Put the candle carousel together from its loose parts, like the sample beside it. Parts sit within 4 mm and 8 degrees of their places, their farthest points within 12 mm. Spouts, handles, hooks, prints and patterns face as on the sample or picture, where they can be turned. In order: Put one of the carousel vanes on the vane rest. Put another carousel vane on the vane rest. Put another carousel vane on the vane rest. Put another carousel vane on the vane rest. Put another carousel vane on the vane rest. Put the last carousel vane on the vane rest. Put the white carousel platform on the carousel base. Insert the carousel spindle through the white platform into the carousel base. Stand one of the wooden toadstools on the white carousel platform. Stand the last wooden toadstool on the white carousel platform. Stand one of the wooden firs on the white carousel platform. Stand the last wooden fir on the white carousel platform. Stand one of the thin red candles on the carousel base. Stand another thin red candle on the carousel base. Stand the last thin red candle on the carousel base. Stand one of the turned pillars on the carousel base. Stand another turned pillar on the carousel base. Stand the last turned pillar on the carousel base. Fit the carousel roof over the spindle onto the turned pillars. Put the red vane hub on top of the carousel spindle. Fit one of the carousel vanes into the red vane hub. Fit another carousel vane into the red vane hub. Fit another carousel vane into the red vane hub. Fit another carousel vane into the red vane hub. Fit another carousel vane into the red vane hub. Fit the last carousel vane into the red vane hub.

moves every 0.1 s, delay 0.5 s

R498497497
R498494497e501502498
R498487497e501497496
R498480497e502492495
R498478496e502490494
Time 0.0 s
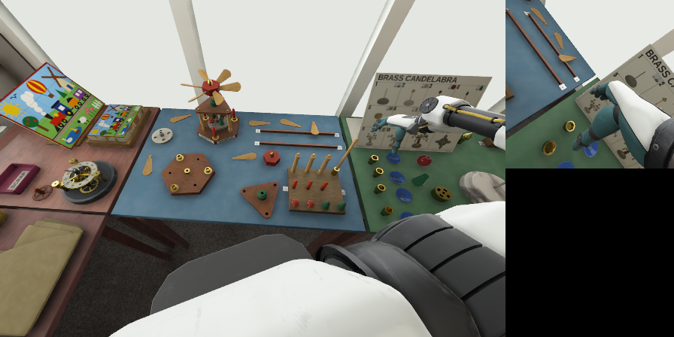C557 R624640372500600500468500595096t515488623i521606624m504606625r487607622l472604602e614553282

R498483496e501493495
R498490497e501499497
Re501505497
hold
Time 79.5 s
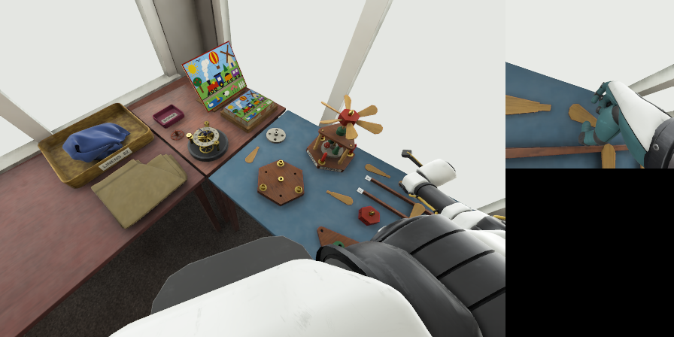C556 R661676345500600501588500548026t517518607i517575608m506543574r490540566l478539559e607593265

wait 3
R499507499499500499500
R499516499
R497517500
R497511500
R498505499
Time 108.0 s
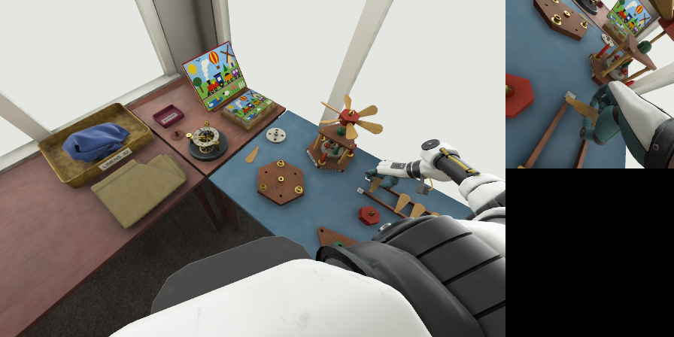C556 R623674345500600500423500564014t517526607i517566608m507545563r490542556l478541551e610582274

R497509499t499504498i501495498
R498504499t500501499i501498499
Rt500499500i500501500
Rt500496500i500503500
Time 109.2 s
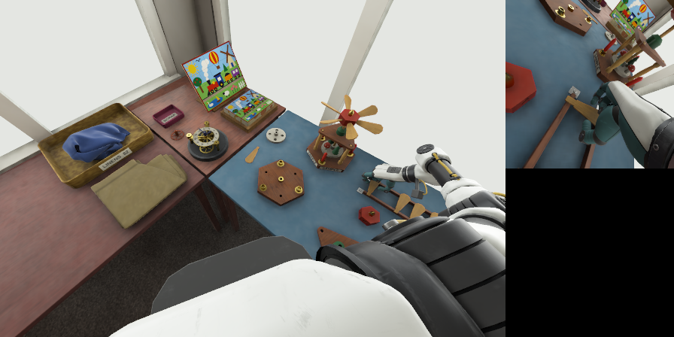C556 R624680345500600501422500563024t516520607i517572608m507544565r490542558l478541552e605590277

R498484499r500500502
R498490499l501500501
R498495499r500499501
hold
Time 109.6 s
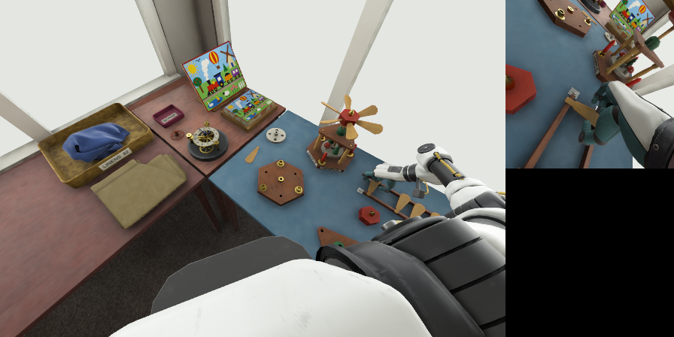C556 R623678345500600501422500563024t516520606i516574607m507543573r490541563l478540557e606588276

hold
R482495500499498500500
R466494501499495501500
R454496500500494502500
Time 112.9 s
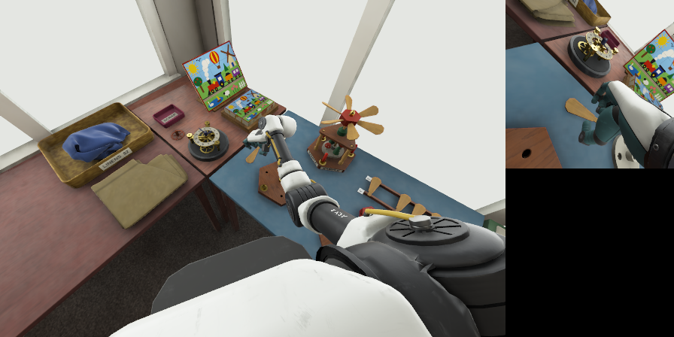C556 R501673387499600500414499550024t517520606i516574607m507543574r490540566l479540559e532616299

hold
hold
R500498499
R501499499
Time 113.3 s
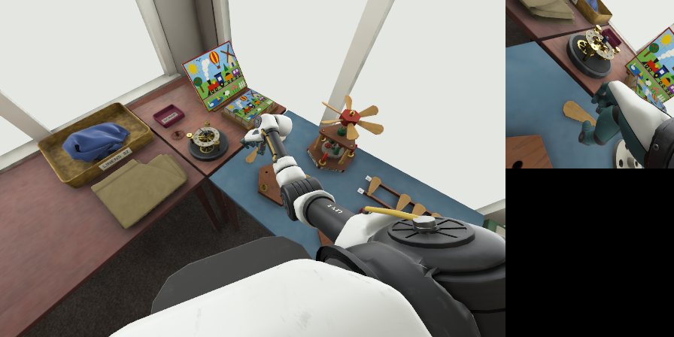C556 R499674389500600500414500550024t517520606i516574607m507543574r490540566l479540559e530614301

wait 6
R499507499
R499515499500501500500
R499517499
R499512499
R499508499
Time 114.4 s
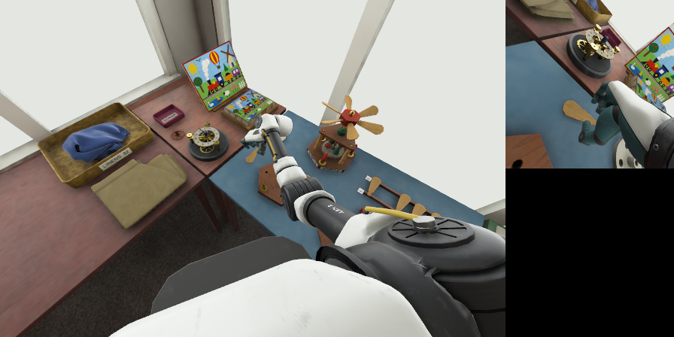C556 R499675389500600500414500550024t517520606i516574607m507543574r490540566l479540559e530614301

R499505499
R499502499
hold
hold
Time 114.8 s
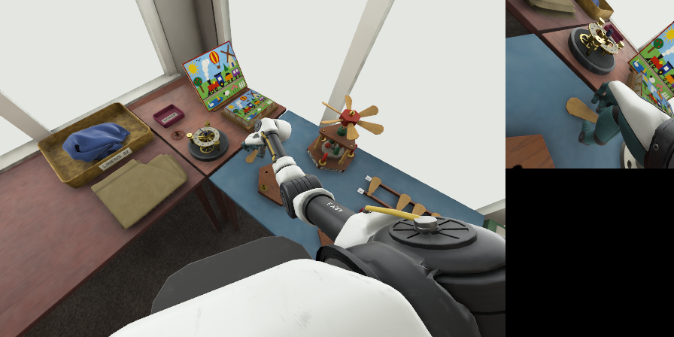C556 R499681389500600500414500551024t517520606i516574607m507543574r490540566l479540559e529613302

Rt500504500i500495500
hold
hold
Rt501503500i501495500
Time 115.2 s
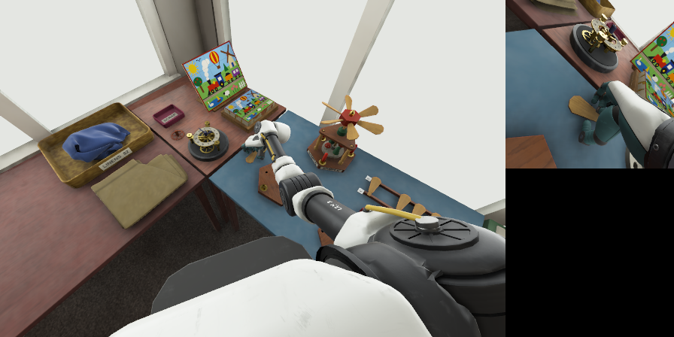C556 R499684389500600500414500551024t517520606i516574607m507543574r490540566l479540559e529612303

hold
Rt500502500i500495500
Rt500503500i500496501
Rt500503500i500498500
Rt500501499
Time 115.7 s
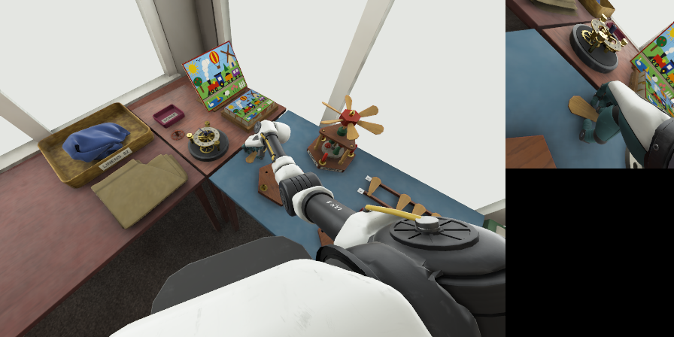C556 R499684389500600500414500551019t517523606i517569607m507543574r490540566l479540559e529612303

Rt500503498i501496498m500500497r500500498l500500498
R500498499t500504498i501495498r500500497
R500495499i501495498m500500497r500500497l500500497
R500491498t500505498i501493498m500500497r500500497
R499486498t500505498i501493497m500500497r500500497l501501498
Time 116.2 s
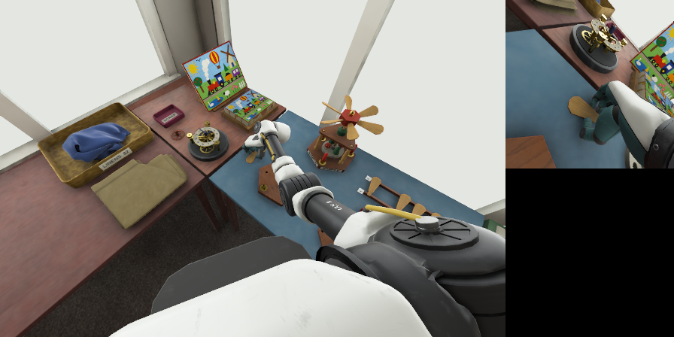C556 R499683389500600500414500551014t517526607i517565608m507543574r490540566l479540559e529612303

R499483498i501493497m500500497r500500497l501501498
R499480499
R500479499m500500497r500500497l500500498
R500486499
Rm500500497r500501498l500500498
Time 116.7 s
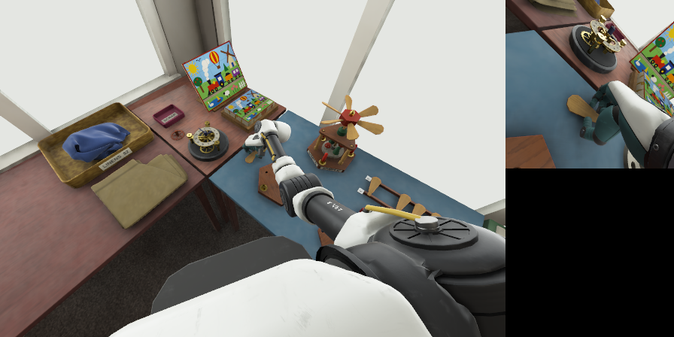C556 R499682389500600500414500551012t517527607i518564608m507544570r490540562l479540556e529613303

R499498499
hold
Rm500501498r499501499l500501499
hold
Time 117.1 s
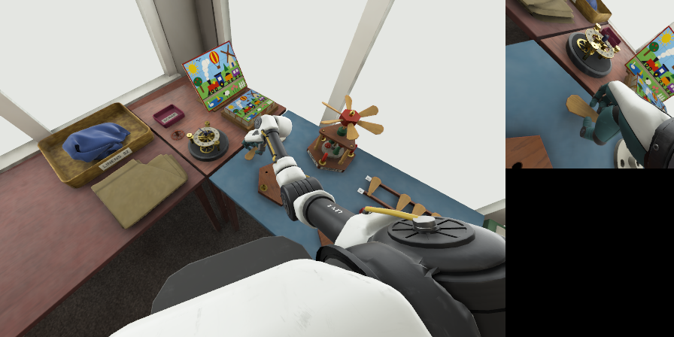C556 R499674389500600500414500551012t517527607i517564608m507544566r490540559l479541553e530615301

R506495495498504499500
R519488489496511498500r500501499
R532485483494518496500
R540486478493522494500
R543490475492525494500
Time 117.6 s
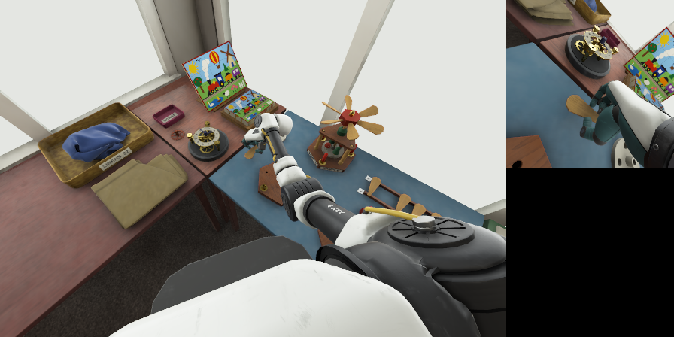C556 R499673389500600500414500551012t517527607i517564608m507544563r490541557l479541551e530614301

R544492473492526493500
R544494473492526493500
R545495473493526492500
R545496472494527492500
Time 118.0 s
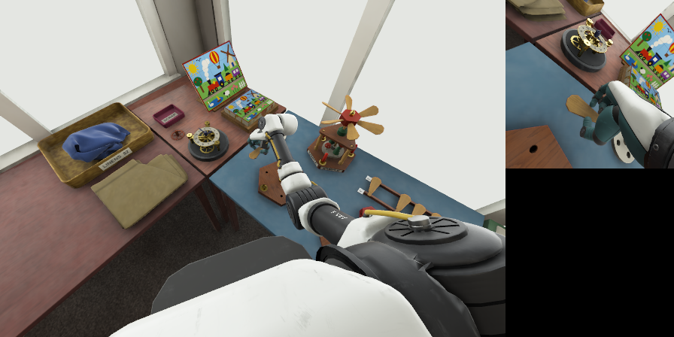C556 R507670385503600494423506563012t517527607i517564608m507545562r490542556l478542551e535619295

R544498472494527492500
R544500472494526492500
R545501472494526491500
R544501472495527491500
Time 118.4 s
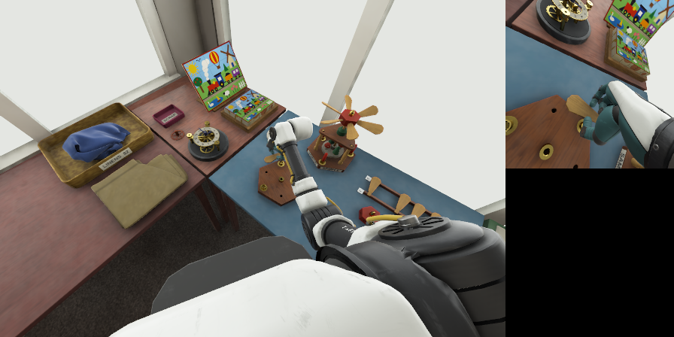C556 R526667374507598481453520586012t517527607i517564608m507545562r490542556l478542551e545625285

R545502472495527490500
R544502473496526490500
R545502474496527489500
R546500474497527489500
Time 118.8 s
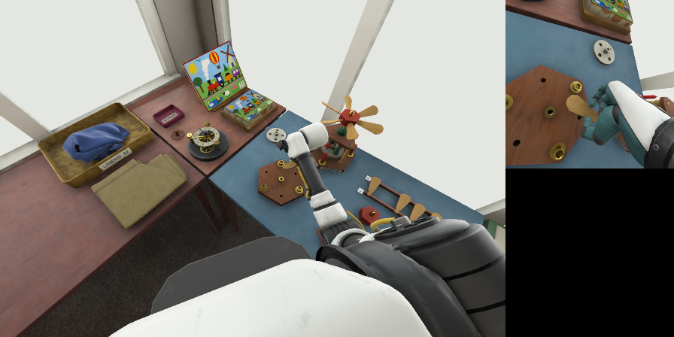C556 R545666361508595470492531595012t517527607i517564608m507545562r490542556l478542551e556626276

R546498474498527488500
R545496472500527487500
R544495472501527486500
R543495472502527485500
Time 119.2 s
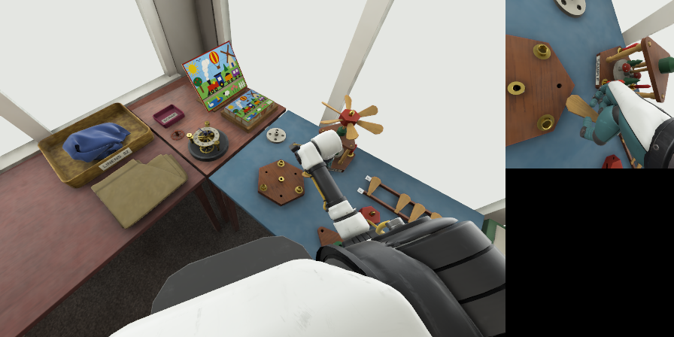C556 R565668349507591460533536587012t517527607i517564608m507545562r490542556l478542551e569625268

R543495472503527485500
R542496474505527485500
R541497479507527486500
R540500486509528488500
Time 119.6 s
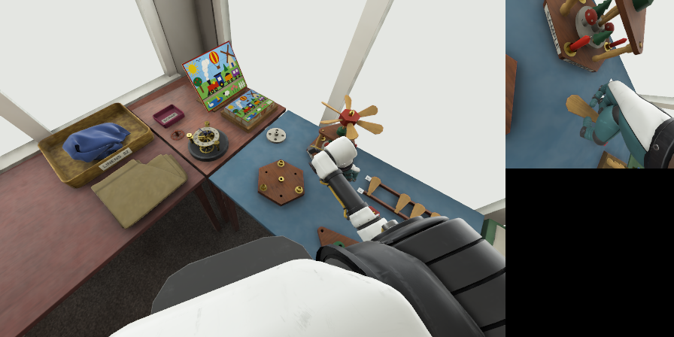C556 R584668337505589455571529565012t517527607i517564608m507545562r490542556l478542551e581619263

R538504494511528491500
R536506503514528494500
R533506511516527496500
R530505516516525497500
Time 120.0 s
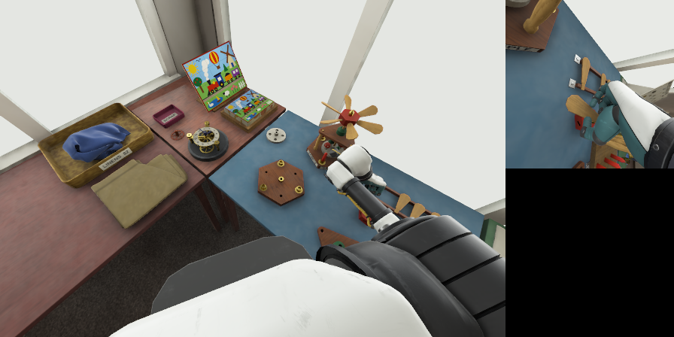C556 R605666324507591459596505527012t517527607i517564608m507545562r490542556l478542551e595609258

R526505520515524498500
R520504520514520498500
R513504516511515499500
R508503511507510500500
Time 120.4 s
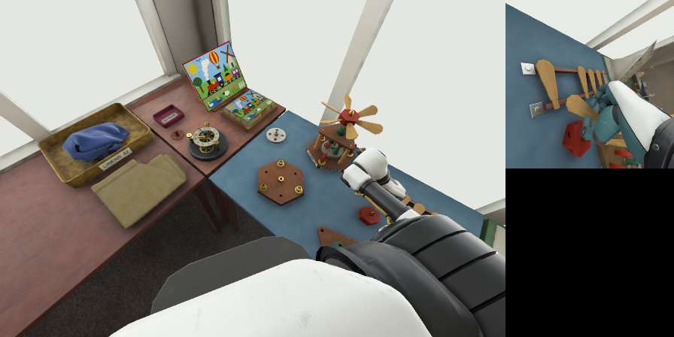C556 R620669323504595471599493491012t517527607i517564608m507545562r490542556l478542551e600604260

R504501507505506500500
R502500504503503499500
hold
hold
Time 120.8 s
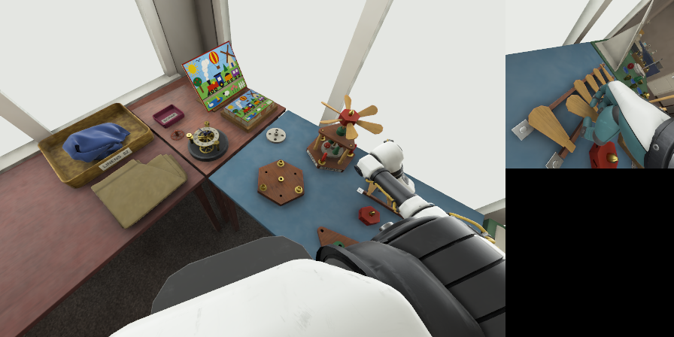C556 R631672331500600492590496456012t517527607i517564608m507545562r490542556l478542551e599603268

R499498499500500500500
hold
hold
hold
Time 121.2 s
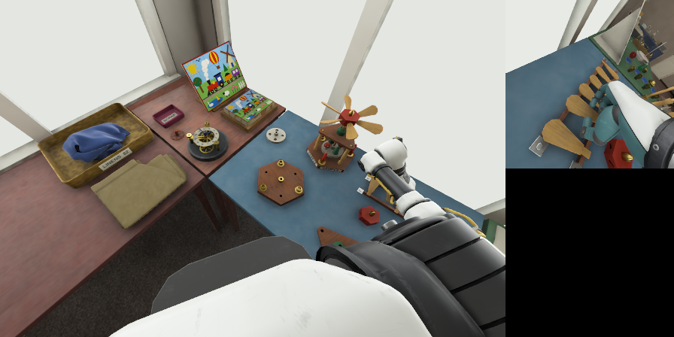C556 R634673335500600500584500446012t517527607i517564608m507545562r490542556l478542551e597604271

hold
R498498500
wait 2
R499498500
hold
R499499499
R498506497500499500500
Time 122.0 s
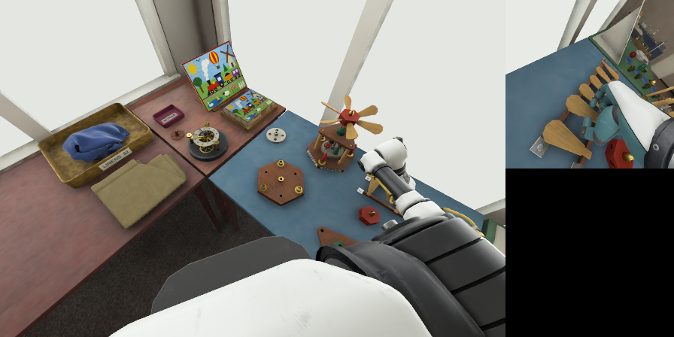C556 R634673335500600500584500446012t517527607i517564608m507545562r490542556l478542551e597604271

R498514495500497500500
R498515496
R498509498500499499500t500504498i501495498
R498503500t500501499i500498499
R499500500t500499500i500501500
Rt500496501i500503500
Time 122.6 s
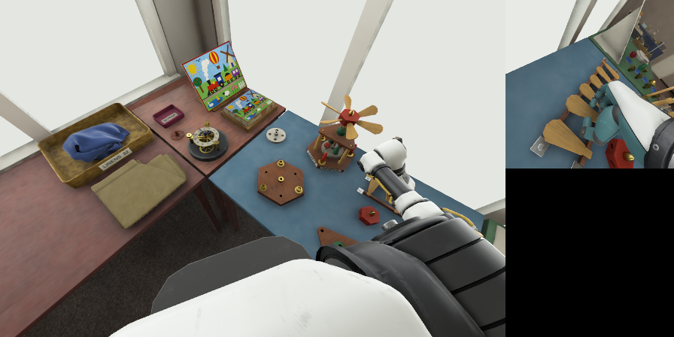C556 R634674335500600500584500446012t517527607i517564608m507545562r490542556l478542551e596605271

Rt499494500i499506500
Rt499493500i499509500m500499505r500500503l500500503
Rm500499506r500499504l500499503
Rt500498499m500500506r500498507l501498506
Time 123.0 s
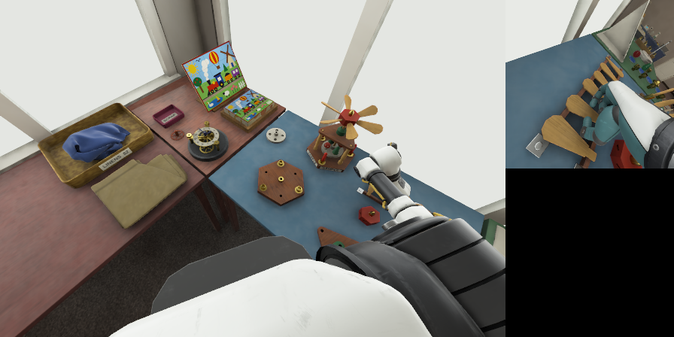C556 R634680334500600500586500448012t517527607i517564608m507545562r490542556l478542551e593608271

R499497499i500501499m500500506l500499503
R499490500m500500506r500499505l500500503
R499483500r500500502l500500502
R499481500r500500502
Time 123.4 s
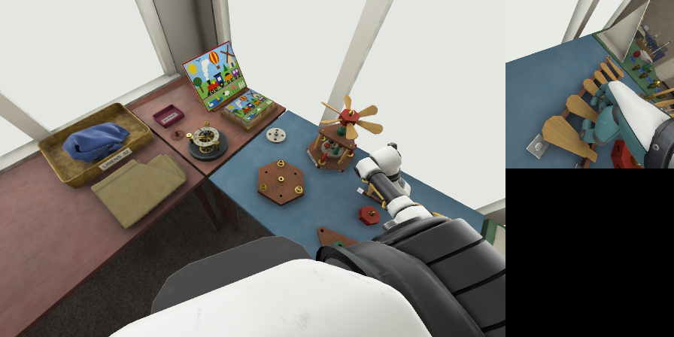C556 R634680334501600500586500448021t517521607i517570608m507544563r490542557l478542552e593608271

R499484499
R499490500l500500501
hold
hold
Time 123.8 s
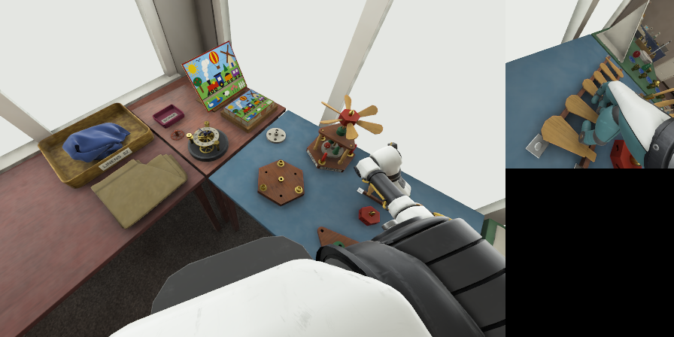C556 R634679334501600500586499448025t517519606i517574607m507544572r490540564l478540557e594607270

R498491500l501499501
R498485499
R499487499
hold
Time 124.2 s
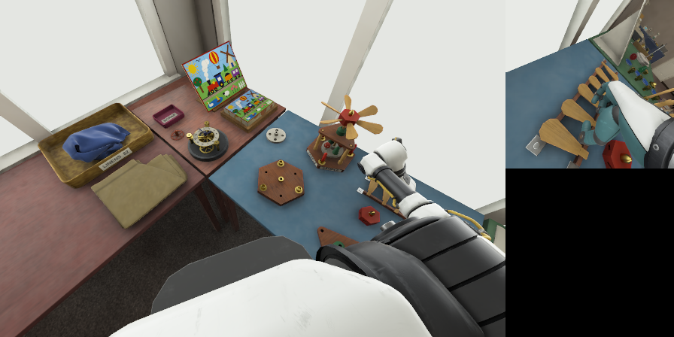C556 R634673334501600500586499448025t517519606i517574607m507544574r490540566l478540559e598603269

hold
hold
Rt500500501i500501502m500500501
Rt501496509i500507511m499501512
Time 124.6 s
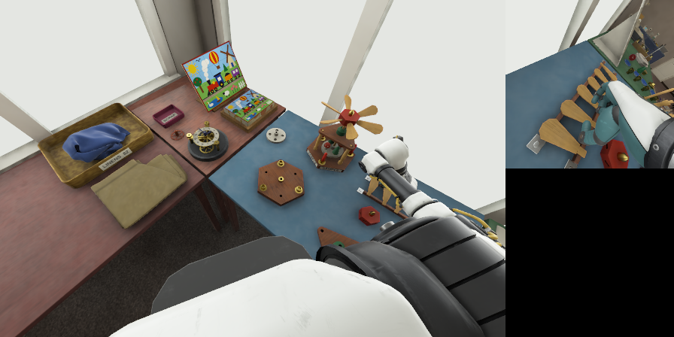C556 R634670334501600500586499448025t517519606i517574607m507544574r490540566l479539560e601600268

Rt503486516i501519517m498510532
Rt498475515i505526513m499539546
Rt498474507i507521505m501559536
Rt498484501m502544517
Rt499493500i503504500m501524502
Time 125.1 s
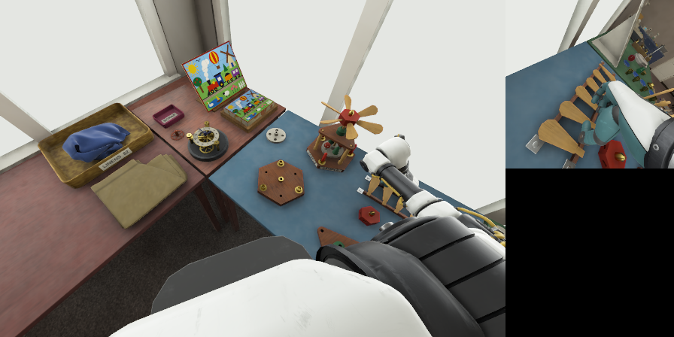C556 R634669334501600500586500448025t517519607i516575609m507544575r490540566l479539560e601599268

Rt499497500m500511500
hold
R498493501501500500500t500515501i500491501m500488500
R497479506504499498500t500512502i500488501m500488500
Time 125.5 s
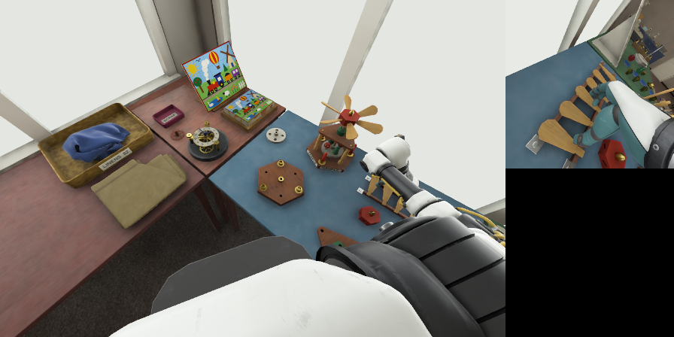C556 R634669334501600500586500448089t516493624i522604625m506589625r490540566l479539560e601599269

R493466510506498497500t500513501i500489500m500489500
R487461513506497496500i500490499m500488500
R481462514505495495500i500490500m500488500
R473468515504492495500t500503498i500488500m500488500
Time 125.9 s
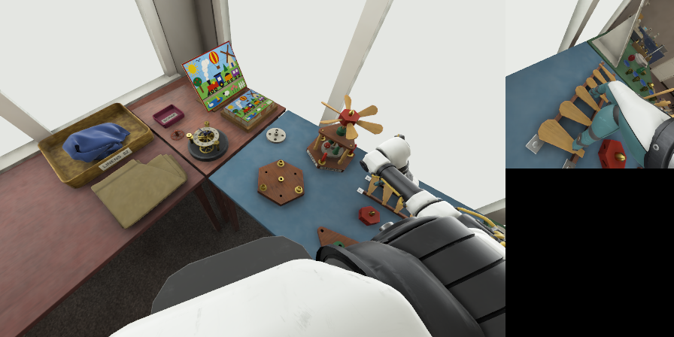C556 R634669334500600500586500448096t515488623i523604625m506606626r490540566l479539560e601599269

R466475514503488496500t500508499i500488500m500490500
R460484511501484498500t500511500i500495500m500495500
R457492507500481499500t500512500i500496500m500496500
R456498504499479501500t500502500m500497499
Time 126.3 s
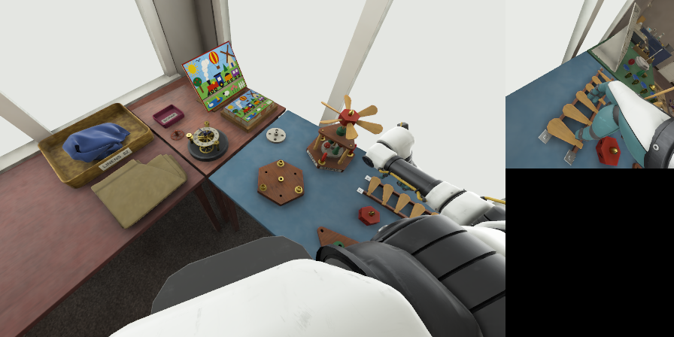C556 R630656339506599508587499451069t515504625i523588625m506587626r490540566l479539560e609588268

R455501502498477501500t500501500m500498500
R455502501498477502500t500501500i500499500m500499500
R455503501498477502500t500507499i500497499m500497499r500500499l500500499
R456503501497477502500t500501500i500499500m501500500r500501500l500501500
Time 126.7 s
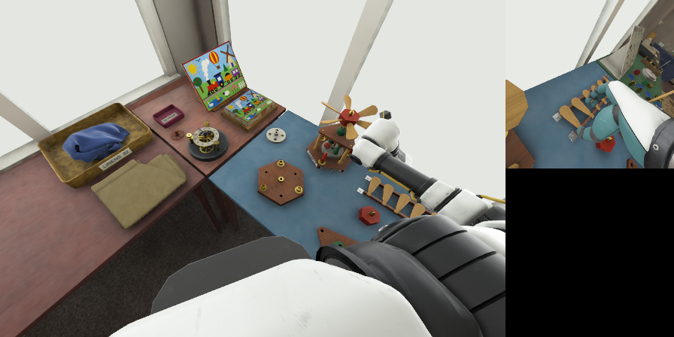C556 R614646345508599514596496473047t515514624i523577626m506576626r490540566l479539560e607592267

R455503502497477502500t500504500i500498500m500499500r500500499l500500499
R454503503498477502500t500500501i500501500m500502500r500500501l500500501
R455503504498476502500t500501500m500501500
R455503506498475502500
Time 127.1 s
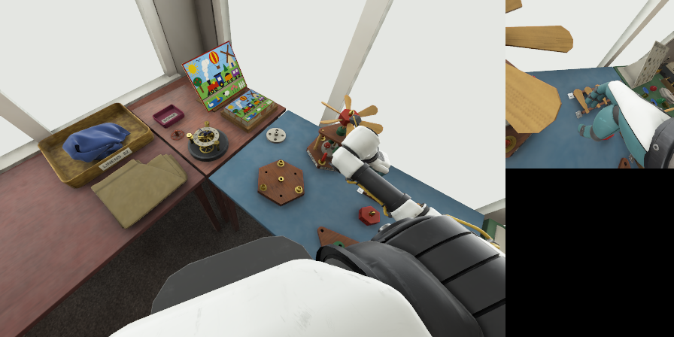C556 R595647346501599512600498507041t515517624i523574625m506573625r490540566l479539560e597606262

R457502510498475502500
R458503516498474501500
R461504521499474500500
R463504526499475499500
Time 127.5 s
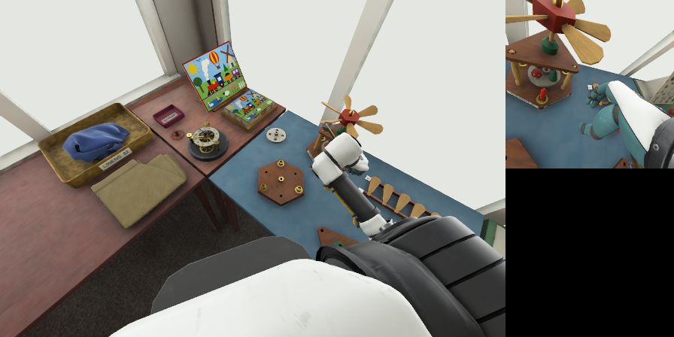C556 R578649346496600508593501536039t515519625i523573625m506573625r490540566l479539560e585617259

R466504530500475499500
R468505532500476498500
R470506533500476498500
R471506533501476498500
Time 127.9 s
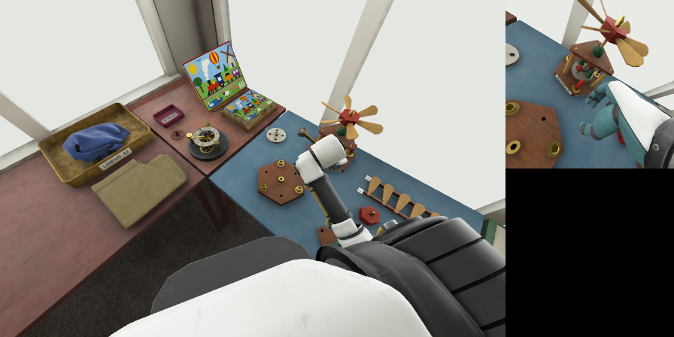C556 R560650352492600503574504568040t515519624i523574625m506574625r490540567l479539560e569626259

R471507532501477498500
R471507532502478497500
R473507531502479497500
R477506526502482498500
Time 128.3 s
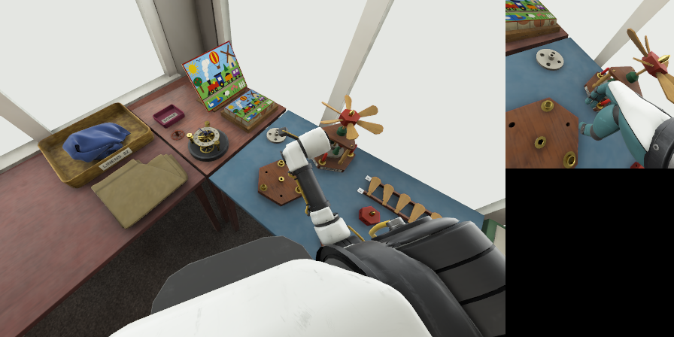C556 R545653367494600499541504591040t515519624i523574625m506574625r490540567l479539560e553629270

R484504519501487499500
R492501508501493499500
R498499501501498500500
hold
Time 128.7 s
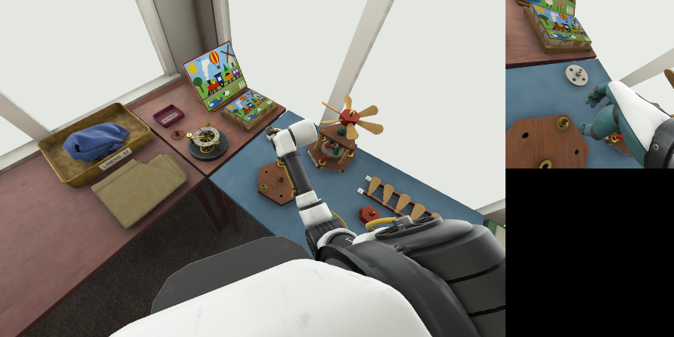C556 R535656379498600499512501599040t515519624i523574625m506574625r490540567l479539560e545628277

hold
hold
hold
R500499499
